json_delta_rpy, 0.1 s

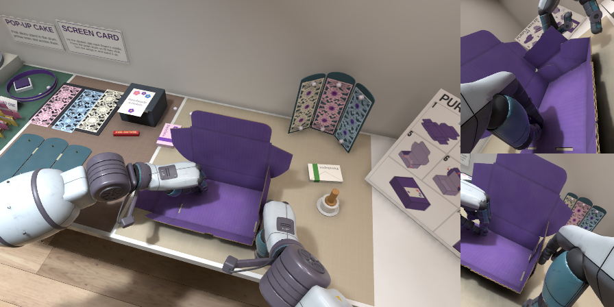R 573 -332 65, 21 16 -97, 98 1 21, 49, tips 21 10 153, 22 105 154, 8 54 93. L 672 -137 21, 39 -23 -89, -44 81 -40, 0, tips 15 -52 150, 26 -69 156, 9 -56 78. Base. Camera 236 -320 745, 62 14 -77, 26 -97 3

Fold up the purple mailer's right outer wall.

{"right": {"position": {"x": -1.6, "y": 0.3, "z": 2.3}, "rotation": {"roll": -1.9, "pitch": -3.0, "yaw": -0.5}, "grip": 0.42}}
